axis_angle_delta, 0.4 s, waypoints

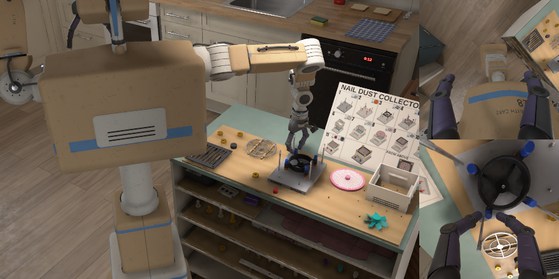R 179 -628 79, 0 0 -100, -40 92 1, 25, tips 0 -21 146, 0 20 147. L 275 72 558, 0 0 -100, 0 -100 0, 126, tips 0 75 146, 0 -74 147. Base. Camera -1210 20 1148, 81 -18 -56, -23 -97 -2

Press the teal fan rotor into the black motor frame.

right position: 0.1 -0.1 7.5; gripper: 2.5; thumb: 0.0 0.0 0.0; index: 0.0 0.0 0.0
left position: 0.0 0.0 0.0
base: 0.0 0.0 0.0
